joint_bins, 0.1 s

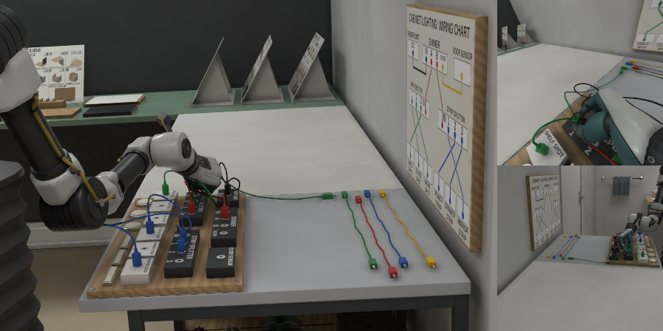R joints 20 6 80 0 -46 64, 629 -273 882, 51 45 -73, 66 -75 0, 1, tips 15 35 125, 16 58 126, 7 45 63, -10 43 56, -22 41 51. Torso joints 397. Base. Camera -942 -868 1363, 93 27 -25, 27 -96 -6

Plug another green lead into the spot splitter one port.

128 128 127 128 129 128 0 129 132 126 129 124 126 128 128 128 128 128 128 128 128 128 128 128 128 128
